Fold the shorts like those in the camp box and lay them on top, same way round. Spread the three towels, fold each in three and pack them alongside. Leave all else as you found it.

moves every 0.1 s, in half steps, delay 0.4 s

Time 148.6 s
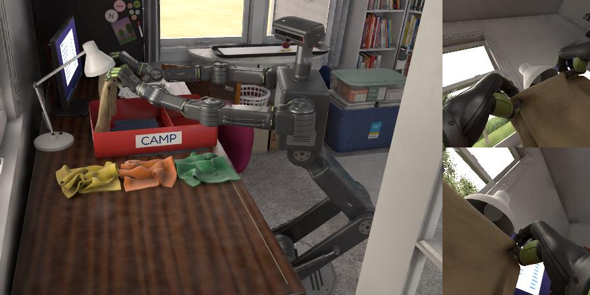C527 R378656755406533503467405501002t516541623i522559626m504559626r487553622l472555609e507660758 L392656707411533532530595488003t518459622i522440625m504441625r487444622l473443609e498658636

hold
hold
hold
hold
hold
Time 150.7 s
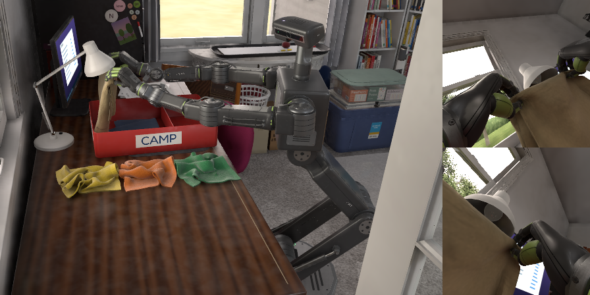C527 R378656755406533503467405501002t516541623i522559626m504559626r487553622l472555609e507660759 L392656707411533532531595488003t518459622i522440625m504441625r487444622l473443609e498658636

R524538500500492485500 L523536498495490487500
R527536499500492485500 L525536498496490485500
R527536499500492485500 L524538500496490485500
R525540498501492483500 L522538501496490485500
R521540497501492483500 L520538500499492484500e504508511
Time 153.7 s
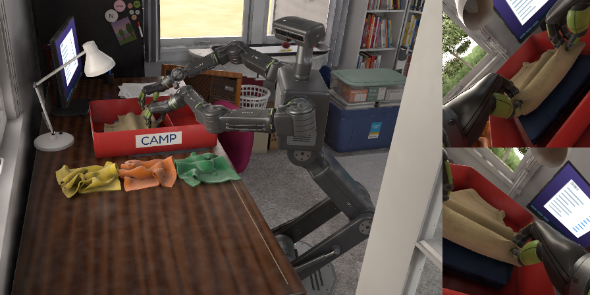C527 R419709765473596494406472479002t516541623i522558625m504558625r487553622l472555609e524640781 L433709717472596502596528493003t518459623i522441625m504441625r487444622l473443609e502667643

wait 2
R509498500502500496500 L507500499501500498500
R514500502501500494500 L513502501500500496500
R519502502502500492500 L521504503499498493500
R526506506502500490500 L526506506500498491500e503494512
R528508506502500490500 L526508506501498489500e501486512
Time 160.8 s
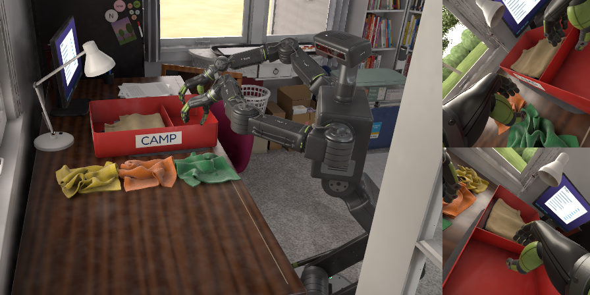C527 R473689737484599499401484493045t515517624i521577625m504577625r487577622l472579610e576625735 L479689688485599503597516480044t515483625i521424626m504424626r488422622l472421610e525649605

L494498451501518498500t500502500
L493498439499522497500
L491496425497528497500
L491496419497534497500e469506395
L492498417499536497500e476506396
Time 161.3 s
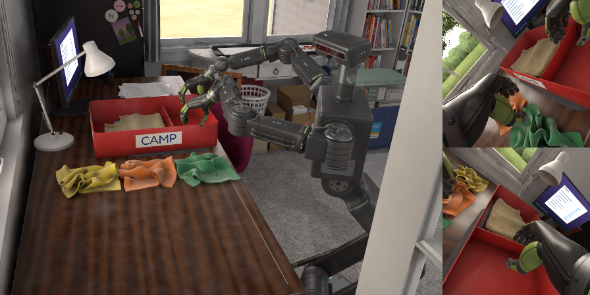C527 R473689737484599499401484493045t515517624i521577625m504577625r487577622l472579610e576625735 L478689682485599504595515473050t515486625i521421626m504421626r488421622l472418610e521650596

L495498421499536497500e484508402
L497500426498536495500e492508413
L499498431498536495500
L502498439499534497500
L504500444497534497500
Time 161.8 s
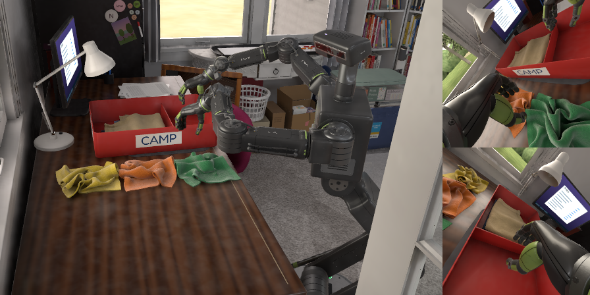C527 R473689737484599499401484493045t515517624i521577625m504577625r487577622l472579610e576624736 L476689664489599506584513448050t515486625i521421626m504421626r488421622l472418610e514651574

L507502448497536497500
L509508453496536498500
L509514456498536499500
L510522459496536498500
L509530462496536498500
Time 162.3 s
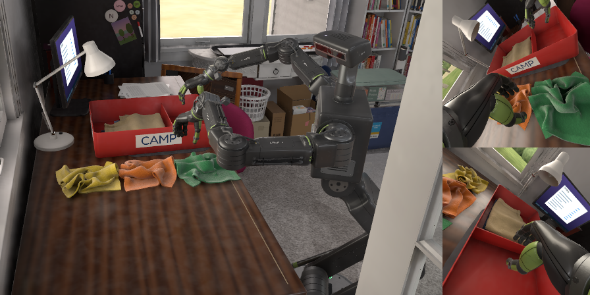C527 R473689737484599499401484493045t515517624i521577625m504577625r487577622l472579610e577625736 L476690647494600507563509423050t515486625i521421626m504421626r488421622l472418610e514654553

L509534467496534498500
L506532472496530498500e506518487
L507526479498526499500e503512493
L505520485498520499500
L505514489498514499500
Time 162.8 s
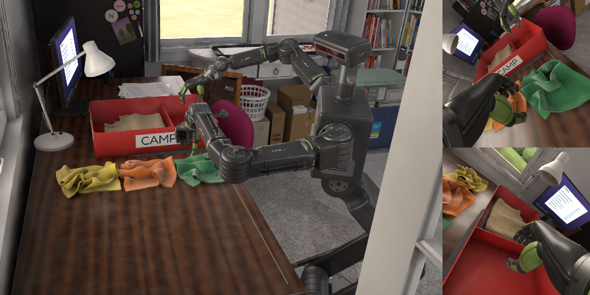C527 R473689737484599499401484493045t515517624i521577625m504577625r487577622l472579610e577625736 L479697636498600505532505405050t515486625i521421626m504421626r488421622l472418610e516660542

L503506495
hold
hold
hold
R501496494
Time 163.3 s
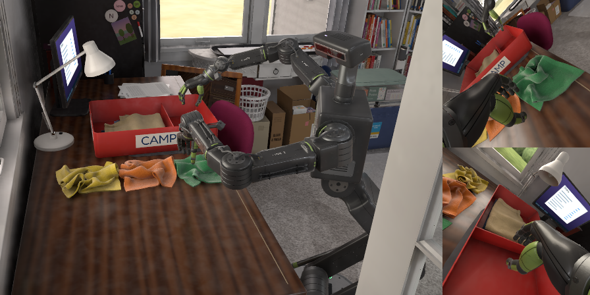C527 R473689737484599499401484493045t515517624i521577625m504577625r487577622l472579610e577625736 L480702632500600504516504401050t515486625i521421626m504421626r488421622l472418610e517662541

R496494485498498504500
R489490471494496508500
R482484454490494513500e493502497
R473476435486492520500e489502495
R465468418482492525500e487504494
R464462406478492527500e486510496
R465452400475494530500e486510496
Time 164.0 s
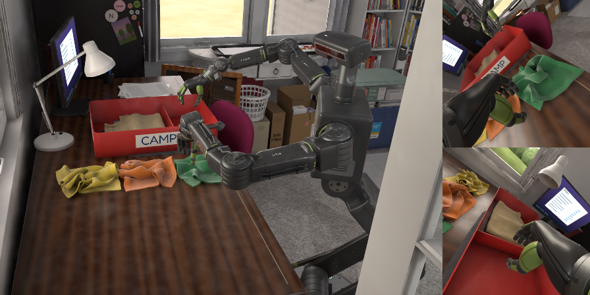C527 R471688733481598495402480492045t515517624i521577625m504577625r487577622l472579610e576625735 L480702632500600503516503401050t515486625i521421626m504421626r488421622l472418610e517662541

R468446397471500533500e485510495
R472442399470506532500
R478446406469510530500e481514493
R485450414468516522500e480520495
R493462424469524514500e481518493
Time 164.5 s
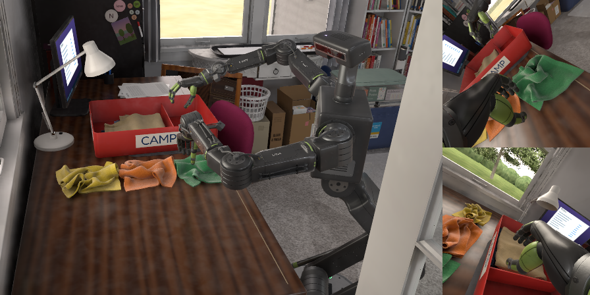C527 R460678709458587476411455492045t515517624i521577625m504577625r487577622l472579610e573626734 L480702632500600503516503401050t515486625i521421626m504421626r488421622l472418610e517662541

R504478435473528505500e480516491
R515498443476530495500e478518490
R530516445481532484500e478516490
R543530445487530476500e475514486 L503496499
R558540441492526470500e474514484
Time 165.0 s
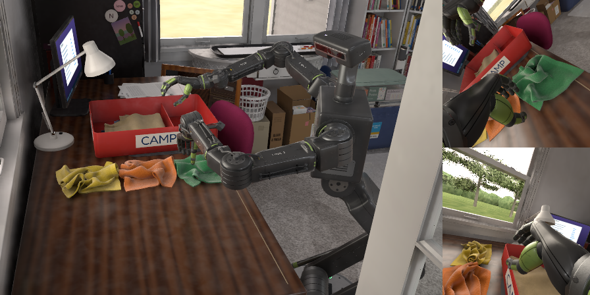C527 R454666687438569462422439517045t515517624i521577625m504577625r487577622l472579610e569628732 L480702632500600504516504401050t515486625i521421626m504421626r488421622l472418610e517662541

R573546442497522463500e474514484
R586546443501518461500e475510482
R595544447505514460500e474510479
R601542454511510461500e474514479
R603536464516506461500e477512483
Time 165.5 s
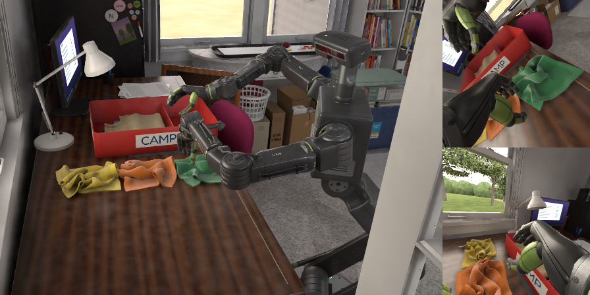C527 R465673671441575470423459548045t515517624i521577625m504577625r487577622l472579610e562633729 L480702632500600504516504401050t515486625i521421626m504421626r488421622l472418610e517662541

R602530475517502464500e481514484
R596522483520498467500e484508486
R588518490521496470500e485510489
R579510497518498475500e487510490
R565506502516498479500e489508490
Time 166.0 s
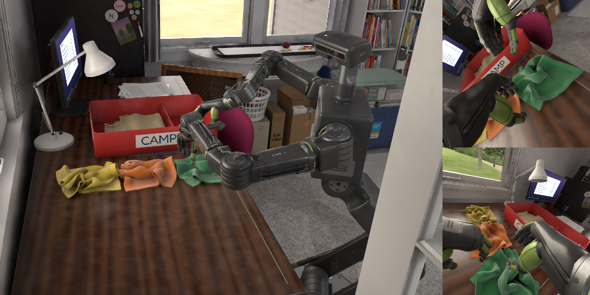C527 R490684660466592481418481554045t515517624i521577625m504577625r487577622l472579610e557636725 L480702632500600504516504401050t515486625i521421626m504421626r488421622l472418610e517662541

R549504503514496484500e493504492
R536500503510496489500e497500497
R523500502506498492500e497502497
R511498501503500497500e497500497
Re498502499
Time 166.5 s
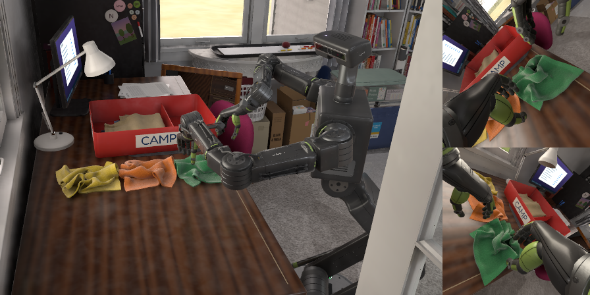C527 R515689658492600498413495550045t515517624i521577625m504577625r487577622l472579610e554639721 L480702632500600504516504401050t515486625i521421626m504421626r488421622l472418610e517662541

hold
hold
hold
hold
R502500501
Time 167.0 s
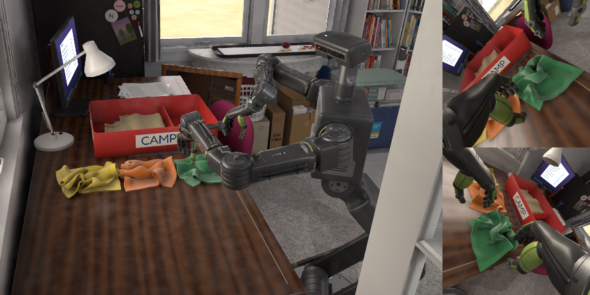C527 R519689659497600502413496548045t515517624i521577625m504577625r487577622l472579610e553639721 L480702632500600504516504401050t515486625i521421626m504421626r488421622l472418610e517662541

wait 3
R502514496e497496497
R504536491500498500500e493494490
R506558487e487514490
R507572485500496500500e483538485
R505580485498496499500e483546485
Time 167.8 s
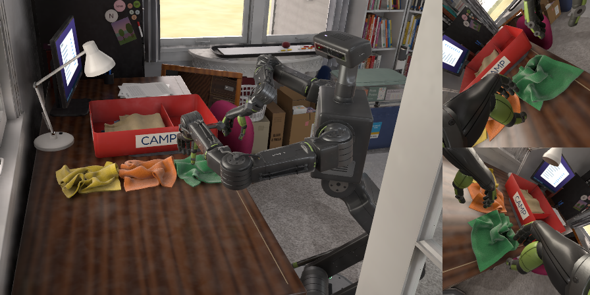C527 R519690659497600502413496549045t515517624i521577625m504577625r487577622l472579610e553639721 L480702632500600504516504401050t515486625i521421626m504421626r488421622l472418610e517662541

R504582486
R504582491500498500500
R503578493
R503564495 L503498499
R502546496e495526491
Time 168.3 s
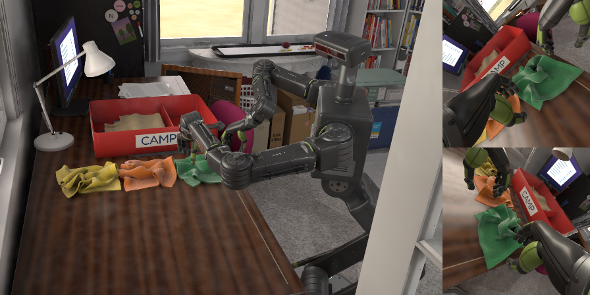C527 R519706655497600501411497546045t515517624i521577625m504577625r487577622l472579610e550644718 L480702632500600504516504401050t515486625i521421626m504421626r488421622l472418610e517662541

R503522499
hold
R502498501
hold
hold
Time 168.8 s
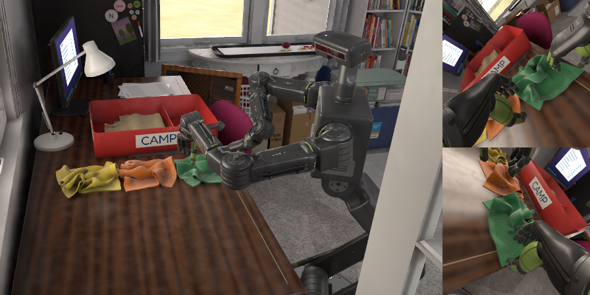C527 R520725654498600502411497545045t515517624i521577625m504577625r487577622l472579610e547656715 L480702632500600504516504401050t515486625i521421626m504421626r488421622l472418610e517662541

hold
R503510499
R503524499
R503530499
R500528500
R500516500
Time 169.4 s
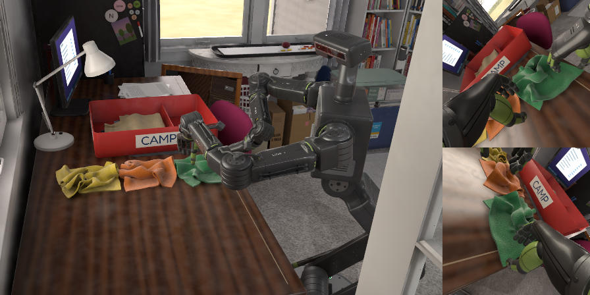C527 R520727654497600501411497545045t515517624i521577625m504577625r487577622l472579610e547657714 L480702632500600504516504401050t515486625i521421626m504421626r488421622l472418610e517662541

hold
R504508502
hold
Rt501506500i500495500m500495500r500495500l500496500
hold
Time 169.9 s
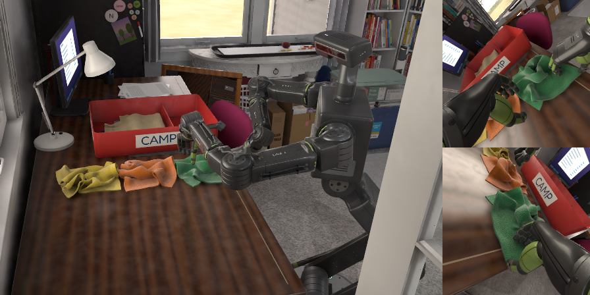C527 R520731653497600501411497545046t514516624i521577625m504577625r487577622l472579610e547661714 L480702632500600504516504401050t515486625i521421626m504421626r488421622l472418610e517662541

hold
Rt501508500m500499500r500496500l501495500
Rt502516498i500494499m500498500
Rt503522495i500491498m500496499r500497500
Rt502520495i500490498m500495499r500497500l500497500
R504506502500500500500t501513496i500492498m500494499r500496500l500496500
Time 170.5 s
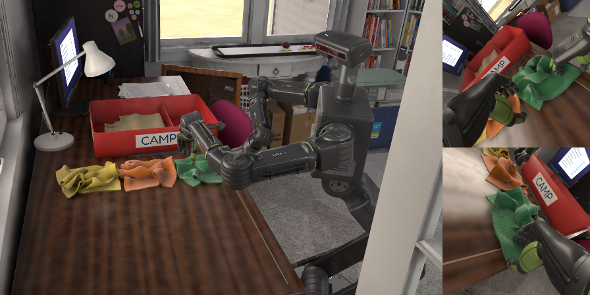C527 R520731653498600501411497545040t514518624i521573625m504573625r487572621l472576610e547661714 L480702632500600504516504401050t515486625i521421626m504421626r488421622l472418610e517662541

R504504500t500506499i500494499r500496500l500495500
Rt500504500i500495499m500496500r500496500
Rt500503500i500495500r500497500l500497500
Rt500504499m500497500r500497500l500497500
Rt500504499i500494499m500497500r500497500l500496500
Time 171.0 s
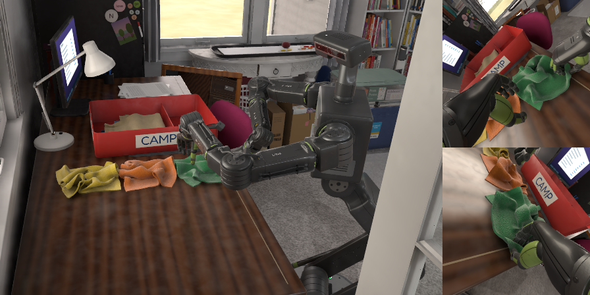C527 R519732654497600501411497545009t516541619i521563623m504567623r487567621l473569610e547661714 L480702632500600504516504401050t515486625i521421626m504421626r488421622l472418610e517662541

Rt500505499m500496500r500497500
Rt500506498r500497500l500498500
Ri499494499l500498500
Rt500507498i499493499m500497500r500498500
Rl500498500
Ri500492498m501497500r500498500
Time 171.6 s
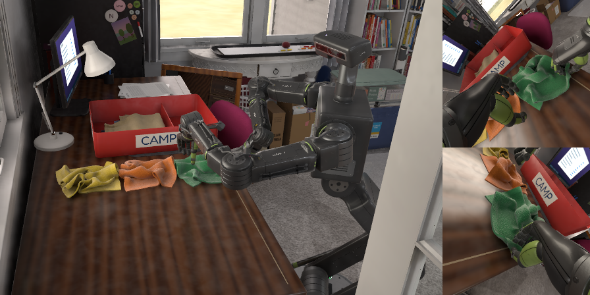C527 R519732654497600501411497545004t516542620i521561624m504562624r487560622l473562610e547661714 L480702632500600504516504401050t515486625i521421626m504421626r488421622l472418610e517662541

Rt501509497i500491497m501496499r500498500l500498500
Rr500498500l500498500
Rm500496499r500498500
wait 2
R507500499m500496499
R508490502499498497500
R508476502499496497500l500499500e503480508
R509464504499496497500t500510496e504468511
R511454505499492497500i500491497m500496498e510470516
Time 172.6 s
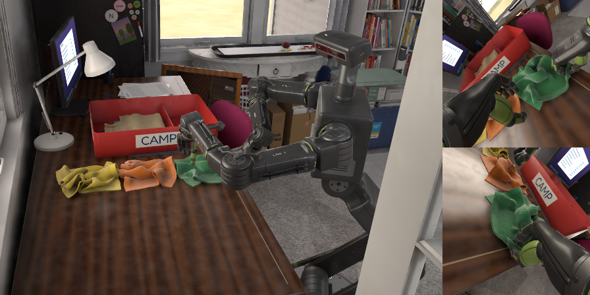C527 R519732654497600501411497545003t516542621i521560625m504560624r487556622l472558610e547661714 L480702632500600504516504401050t515486625i521421626m504421626r488421622l472418610e517662541

R513450506499490497500r500499500e514466522
R517446510499488497500
R518440513499488497500
R521436516498488495500t500510496
R525432518498486495500
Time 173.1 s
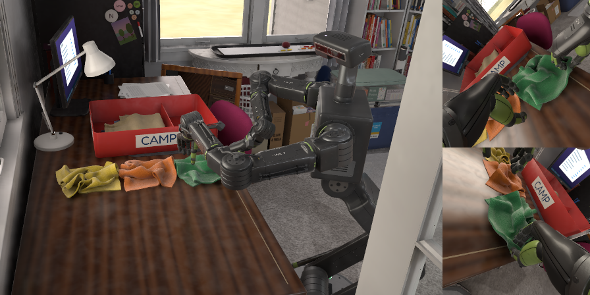C527 R522723655499600500408499540002t517542621i521560625m504560624r487556622l472558610e549654718 L480702632500600504516504401050t515486625i521421626m504421626r488421622l472418610e517663541

R522442515499488497500
R517456510501492498500m501496499e524468520
R508476506
R504490502
Ri499490497
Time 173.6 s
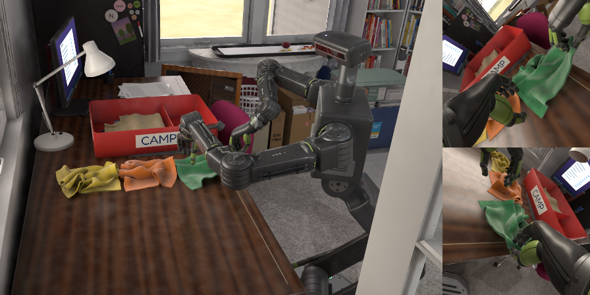C527 R527706659503600499404503529002t517542621i521560625m504560624r487555622l472557610e558643727 L480702632500600504516504401050t515486625i521421626m504421626r488421622l472418610e517662541

Rm500496498
hold
Rt500511496m500495499l500499500
Rr500499500
hold
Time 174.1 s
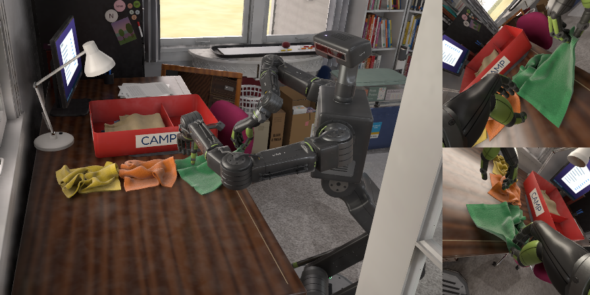C527 R528703660503600499404503528002t517542622i521559625m504559625r487555622l472557610e559641728 L480702632500600504516504401050t515486625i521421626m504421626r488421622l472418610e517662541

Rt500512496i499490497m500495498l500499500
Ri499489497r500499500
Rt500512495
Rt500513495m500494498r500499500l500499500
Ri500488496r500499500
L503498499t500499500i500501500m500501500r500502500l500503500
Rr500499500l500499500 L511506496500504500500t501493499i500503499m500502499
Rt500514494m501494497r500499500 L520518490499510502500t500498500i500502500l500502500
L531532486499516502500t501493499i500504499m500503499
Rr500499500 L539544483500518500500t500502500i500500501m500501500
L536550484500520500500
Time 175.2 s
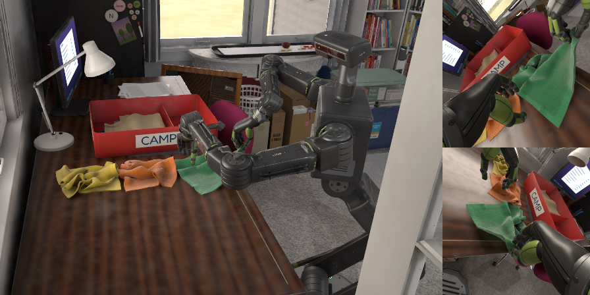C527 R528703660503600499404503528002t517542623i521559626m504558625r487553622l472555610e559641728 L480702632500600504516504401050t515485625i521421626m504421626r488421622l472419610e517662541

L533554487498522499500i500499500
L527556490498520499500
L521556492500516500500
L515548496500510500500
L510536498500508500500
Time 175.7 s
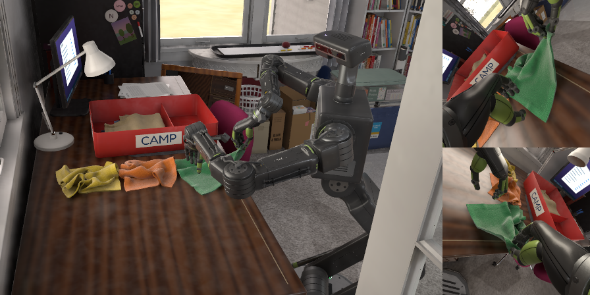C527 R528703659503600499404503528002t517542623i521559626m504558625r487552622l472554610e559641728 L488712629499600503502503400043t515482624i521423626m504423625r488422622l472421610e519668537

L505520498
Le497496501
hold
L502496501
hold
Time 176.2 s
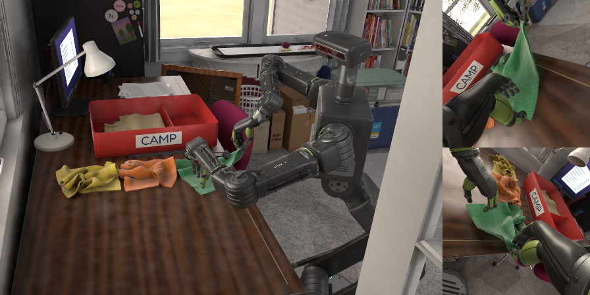C527 R528703660503600499404503528002t517542623i521559626m504558625r487552622l472554610e559641728 L492725627500600503488503401045t515483624i521424625m504423625r488422622l472421610e521676536

hold
hold
L502498501
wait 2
L500510500
L500520500
L502526501
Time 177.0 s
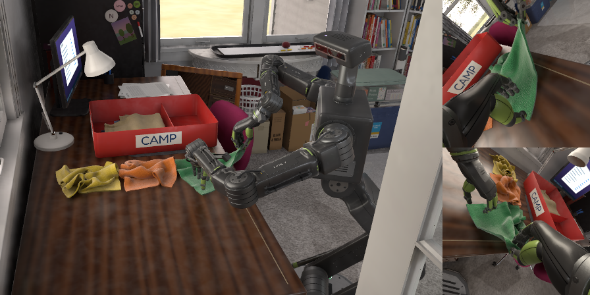C527 R528703660503600499404503528002t517542623i521559626m504558625r487552622l472554610e559641728 L493726627500600503488503401045t515483624i521424625m504423625r488422622l472421610e521675536

L502522501
L503514499
hold
hold
hold
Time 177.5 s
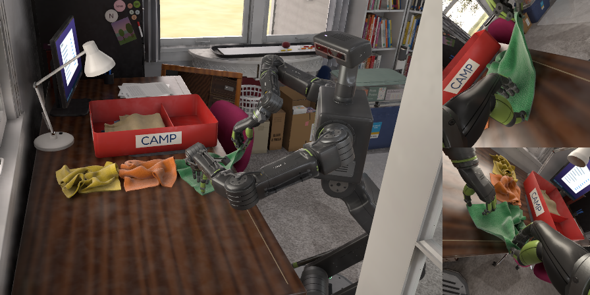C527 R528703660503600499404503528002t517542623i521559626m504558625r487552622l472554610e559641728 L492731627500600503488503401045t515484624i521424625m504423625r488422622l472421610e522678537

Lt500495500i500504500m500504500r500505500l500503500
hold
Li500504500m500504500l500503500
Lt500498500i500501500m499500500r500505500l500506500
Lt501491499i500503500m500501500
Lt501485497i500507499m500503499
Lt501482497i500508499m500504499r500502500l500502500
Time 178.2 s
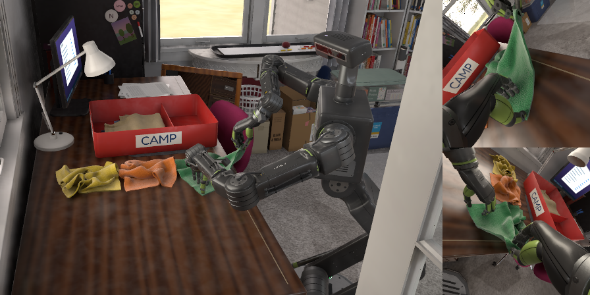C527 R528703660503600499404503528002t517542623i521559626m504558625r487552622l472554610e559641728 L492731627500600502488502401041t515482624i521426625m504426625r488426622l472423610e522678537

Lt501486497i500508498m500505499r500503500l500503500
Lt501491499i500506499m500505500r500504500l500504500
Lt500495499i500506499m500505500r500504500l500504500
Lt500496499m500504500r500504500l500504500
Lt500496499i500505499m500504500r500504500l500504500
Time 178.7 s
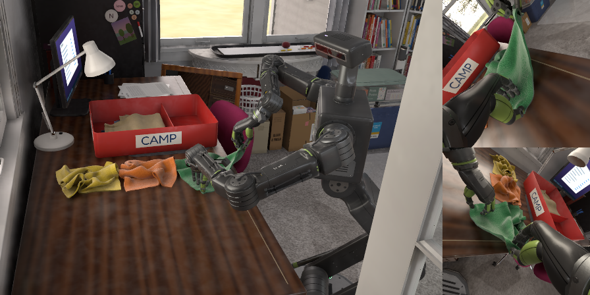C527 R528703660503600499404503528002t517542623i521559626m504558625r487552622l472554610e559641728 L492732627500600503488503401021t516467622i521433624m504430624r488431622l472429610e522678537

Lm500503500l501504500
Lt500497500i500504500m500503500r500503500
Lt500497500i499504500m500503500l500503500
Lt500496499i499504499r500503500
Lt500495499i500505499m500503500r500503500l500503500
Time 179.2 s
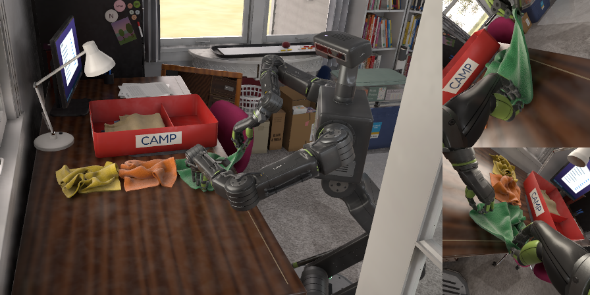C527 R528703660503600499404503528002t517542623i521559626m504558625r487552622l472554610e559641728 L492732627500600503488503401006t516460620i521439623m504437624r488437622l472435610e522678537

Li500506499m500503500r500503500
L501502498l500502500
Lt500494498i500506498m500503499r500502500l500502500
Lt500493497i500507498m500503499r500502500l500502500
hold
L502500496
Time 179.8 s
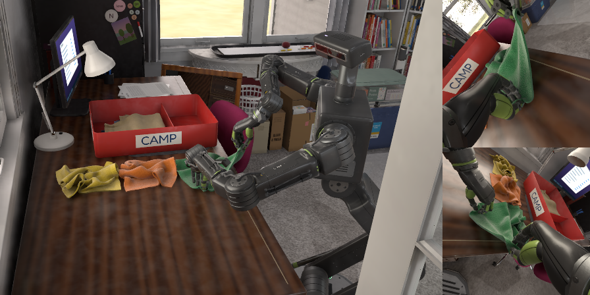C527 R528703660503600499404503528002t517542623i521559626m504558625r487552622l472554610e559641728 L493732627500600503488503401003t516459621i521441624m504440624r488442622l473440610e522678537

R501498498 L502496496500498500500m500503500l500501500
R499496497499498502500 L503490495t500492498r500501500
R496492498 L503480495502498501500i499507498
R496486498501498503500 L501468494503496499500t500491497m500503499r500501500l500501500
R496482498501498503500 L502456492504494500500i499509498m500504499r500502500l500502500
R495476497500494504500 L501444489506490501500t501491497
R492468498501490507500 L500434485507486499500i500509497
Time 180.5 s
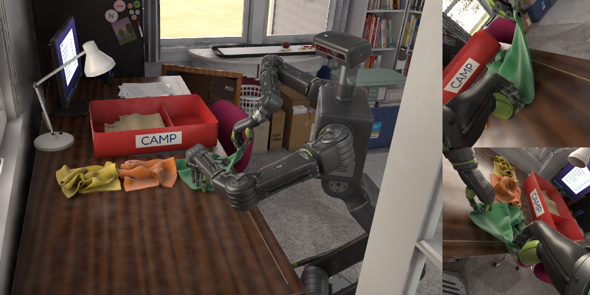C527 R528703659503600499404503527002t517542623i521559626m504558625r487552622l472554610e560641728 L493730627500600504489504401001t516458622i521442625m504442625r488445622l472443610e522677536

R490456502503488508500 L501422478509482500500t501489497i500509497m501504499r500501500l500501500
R488444503501488507500 L501410474509482500500t501489496r500501500l500502500e510460459
R488436503501488507500 L501400470509482500500t501489496e510452460
R486434502500488509500e525466507 L501396470509482500500t501488496i499510497m500505498r500502500
R485434500502488510500 L501398470509480500500
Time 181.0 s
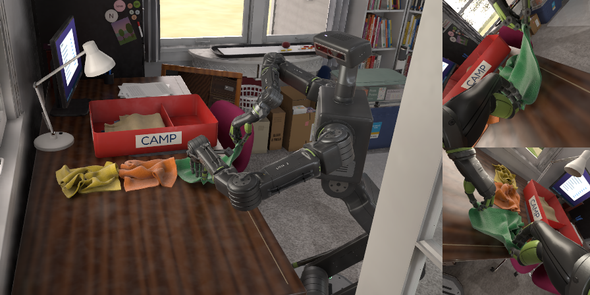C527 R526697659499600500402499521002t517542622i521559626m504558625r487552622l472554610e561638729 L492717624500600509498509400001t516459622i521443625m504443625r488447622l472445610e523673531

R486432496501488512500 L501398470511480501500
R487432494500486513500 L499402469510478502500i499511496m500506498r500501500l500501500
R486430491499486517500 L497400468509474504500t501488495
R485426489500486520500 L498398466511472505500t501487495i499512496
R485422489501484518500 L498398466512474503500r500501500l500501500
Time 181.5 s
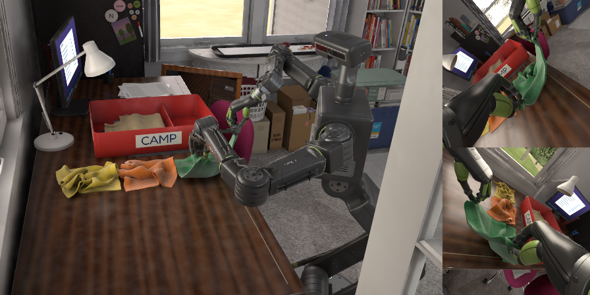C527 R521680659491600501401491510001t518542622i521559626m504558625r487552622l472554610e567630731 L492690617497598517516517403000t516458623i521442626m504444625r488449622l472447610e526662520

R484420488501484518500e517478501 L498398466512474503500
R482418487499484517500e515478500 L500398467511474505500e520458481
R481416489499486517500e512480499 L500398467511474505500
R480414491498486519500e512484499 L503398470511474505500
R480410491496486518500 L503400470512474508500
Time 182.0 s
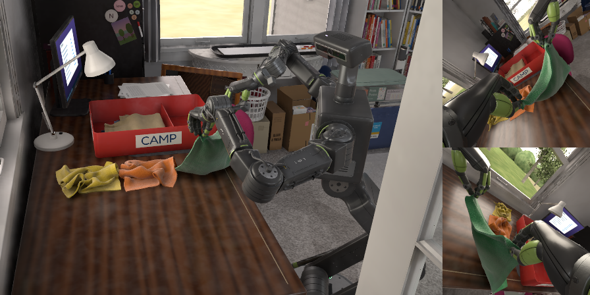C527 R516660657476597499403476496001t518542622i521559626m504558625r487552622l472554610e571626733 L491663608488596526538528412000t515458623i521443626m504444626r488450622l472448610e532653511

R478406490497486516500 L505400471512474512500
R476400489497486516500 L506398474512474512500
R476402491497486516500 L506400474511476510500
R479410493496488514500e499480488 L504414478509478509500
R483424494497492512500e499480488 L504428482507482508500
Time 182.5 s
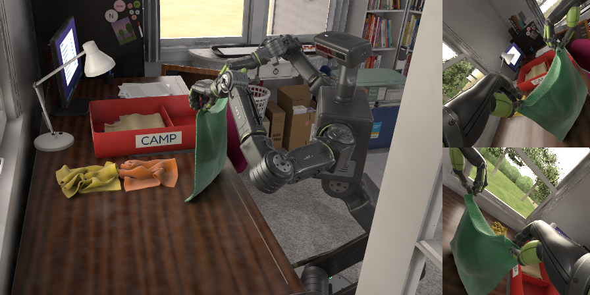C527 R509637654461592493410460484001t518542622i521559626m504558625r487552622l472554610e575620732 L490636599475592532556540427000t515458623i521443626m504444626r488450622l472448610e537643507

R486442496498494510500e496486489 L505446489506486507500
R491458496498494508500 L503462493505490504500
R496476498 L503480497m501506497
hold
hold
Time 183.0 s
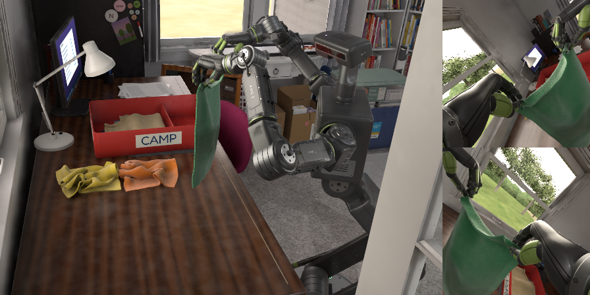C527 R502612651451586486418449476001t518543622i521559626m504558625r487552622l472554610e574615728 L490612593460586533565552445000t514458623i521443626m504444626r488450622l472448610e538633508

hold
hold
hold
R503498503
hold
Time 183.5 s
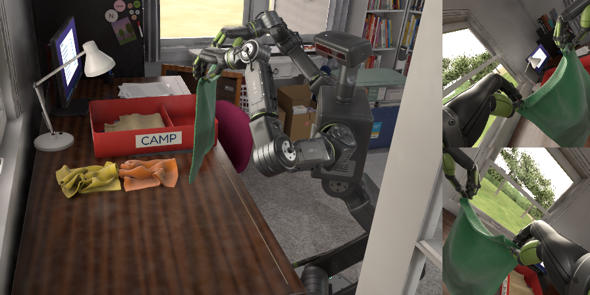C527 R501610650449585485419447475001t518543622i521559626m504558625r487552622l472554610e573614728 L490610593459585533566553446000t514458623i521443626m504444626r488450622l472448610e538632508

R504498502
hold
hold
hold
hold
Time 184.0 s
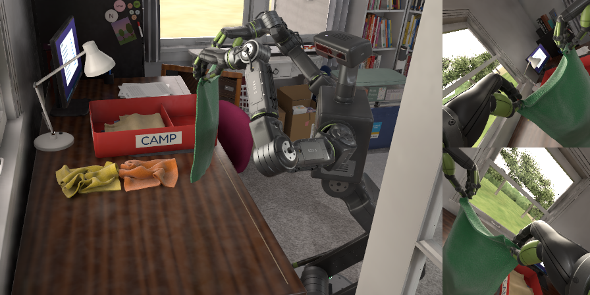C527 R501610651449585485419447475001t518543622i521559626m504558625r487552622l472554610e573614728 L490610593459585533566553446000t514458623i521443626m504444626r488450622l472448610e538632508

hold
hold
hold
hold
hold
